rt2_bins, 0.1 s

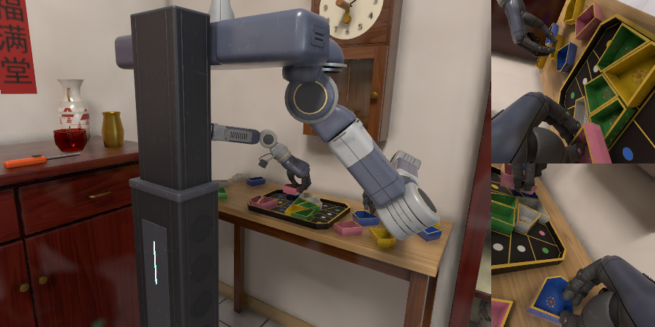R 534 -221 64, 13 11 -98, 75 64 17, 12, tips 15 33 124, 24 60 126, 6 60 125, -10 40 66, -21 39 59. L 540 53 76, 44 8 -89, -9 99 4, 0, tips 15 -39 124, 24 -53 125, 7 -53 125, -10 -43 56, -22 -42 51. Base. Camera -550 -532 452, 77 60 -22, 62 -79 1

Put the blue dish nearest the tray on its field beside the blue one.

0 127 128 124 130 126 137 222 128 128 128 128 128 128 128 128 128 128 128 128 128 128 128 136 111 128 129 129 111 255 128 128 128 128 128 128 128 128 128 128 128 128 128 128 128 128 128 128
